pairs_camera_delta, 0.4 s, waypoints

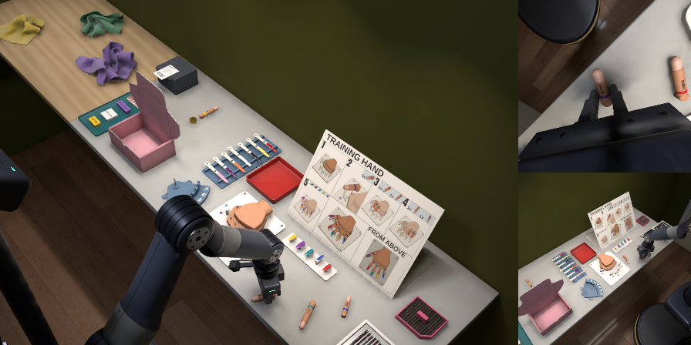R 21 339 1659, 1 69 72, -25 -69 67, 24. Base. Camera 1444, -1 -70 -72

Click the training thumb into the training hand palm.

position x=+0 y=-4 z=-4 rotation rx=+0.1 ry=+0.0 rz=+0.0 grip=-24
